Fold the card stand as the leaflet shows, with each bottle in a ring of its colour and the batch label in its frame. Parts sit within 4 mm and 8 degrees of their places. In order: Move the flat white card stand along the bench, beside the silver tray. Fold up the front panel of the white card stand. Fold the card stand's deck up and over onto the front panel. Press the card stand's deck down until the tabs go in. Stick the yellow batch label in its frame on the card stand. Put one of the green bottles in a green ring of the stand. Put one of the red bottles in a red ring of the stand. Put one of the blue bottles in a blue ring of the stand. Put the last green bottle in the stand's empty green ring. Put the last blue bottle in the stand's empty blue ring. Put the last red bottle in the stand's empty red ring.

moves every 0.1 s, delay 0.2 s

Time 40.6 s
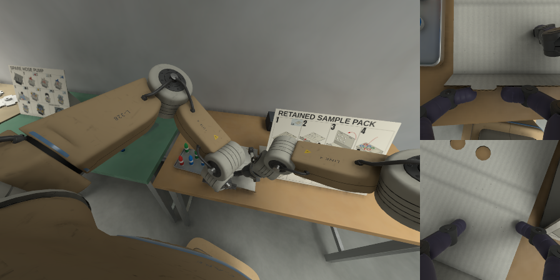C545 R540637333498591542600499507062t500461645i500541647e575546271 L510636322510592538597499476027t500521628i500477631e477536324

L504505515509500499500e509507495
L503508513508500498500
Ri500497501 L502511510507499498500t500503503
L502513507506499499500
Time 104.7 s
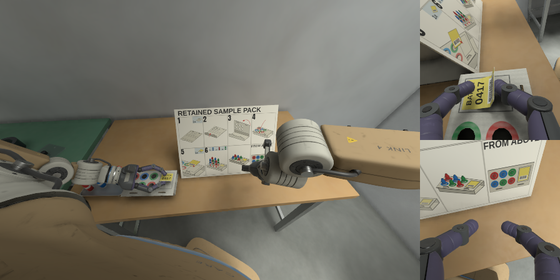C545 R542609320510584553598499482028t500477646i500522646e582533269 L452626320585551515507517402022t500509646i500470647e372538295

Lt500499500
Lt500504503
Lt500509505
Lt500511505
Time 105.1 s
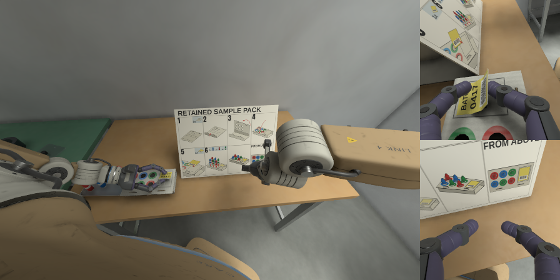C545 R542609320510584553598499482028t500477646i500522646e582533269 L452626320585550515507517402018t500503643i500469647e372538295

Lt500512504
L501499498
Lt500501499
Lt500491496
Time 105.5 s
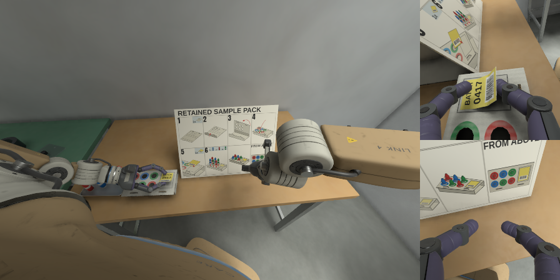C545 R542609320510584553598499482028t500477646i500522646e582533269 L452626320585550515507517402029t500514649i500469647e372538295

L501499499t500486494
Lt500484493
Lt500486494
Lt500492497
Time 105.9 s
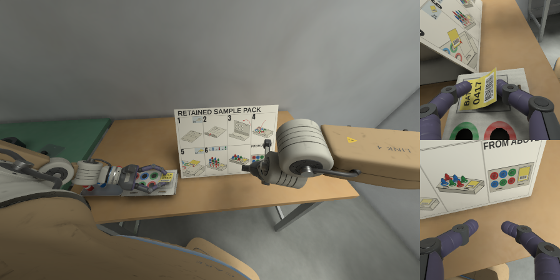C545 R542609320510584553598499482028t500477646i500522646e582533269 L452626320585550515507517402022t500507645i500469647e372539295

Lt500502503
Lt500512506
Lt500516507
Lt500517506
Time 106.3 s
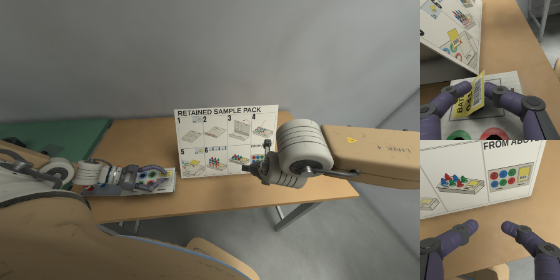C545 R542609320510584553598499482028t500477646i500522646e582533269 L452626320585550515507517402014t500499643i500469647e372539295

Lt500515504
Lt500509501
Lt500498498
Lt500488495
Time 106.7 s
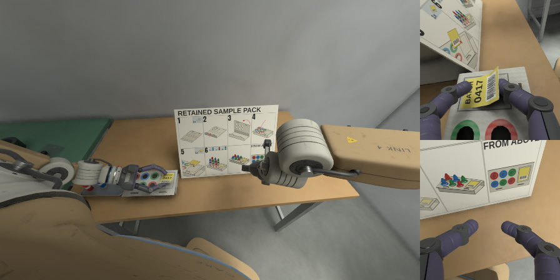C545 R542609320510584553598499482028t500477646i500522646e582533269 L452626320585550515507517402034t500519650i500469647e372539295

Lt500484494
Lt500484493
Lt500487495
Lt500492498
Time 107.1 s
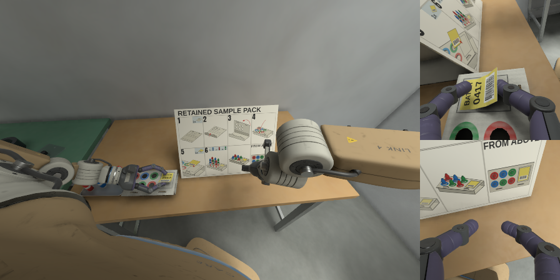C545 R542609320510584553598499482028t500477646i500522646e582533269 L452626320585551515507517402022t500507644i500469647e372539295

Lt500500503
Lt500508505
Lt500516507
Lt500516506
